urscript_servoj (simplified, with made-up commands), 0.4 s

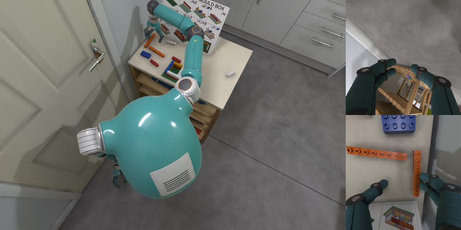R joints 110 68 -71 68 94 -89 -8, 646 -322 810, 4 4 -100, 84 54 5, 67, tips 0 -42 145, 12 42 147, -12 42 147. L joints 47 15 -123 27 -77 51 -42, 7 320 234, -68 31 -66, 1 -90 -43, 30, tips 0 24 146, 12 -23 147, -12 -23 147. Torso joints 318. Base. Camera -282 75 1828, 34 -21 -91, -49 -87 2
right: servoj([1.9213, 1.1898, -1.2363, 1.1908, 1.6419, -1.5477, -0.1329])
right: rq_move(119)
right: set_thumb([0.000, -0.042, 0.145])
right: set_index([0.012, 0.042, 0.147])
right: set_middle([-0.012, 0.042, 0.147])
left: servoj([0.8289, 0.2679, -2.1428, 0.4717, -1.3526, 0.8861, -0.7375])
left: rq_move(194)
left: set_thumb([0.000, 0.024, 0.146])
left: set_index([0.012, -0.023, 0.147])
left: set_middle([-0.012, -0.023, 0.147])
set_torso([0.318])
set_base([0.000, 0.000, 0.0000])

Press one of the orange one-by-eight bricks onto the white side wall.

right: servoj([1.9169, 1.1590, -1.2312, 1.1520, 1.6361, -1.5272, -0.1448])
right: rq_move(147)
right: set_thumb([0.000, -0.036, 0.145])
right: set_index([0.012, 0.033, 0.147])
right: set_middle([-0.012, 0.033, 0.147])
left: set_thumb([0.000, 0.024, 0.145])
left: set_index([0.012, -0.023, 0.146])
left: set_middle([-0.012, -0.023, 0.146])
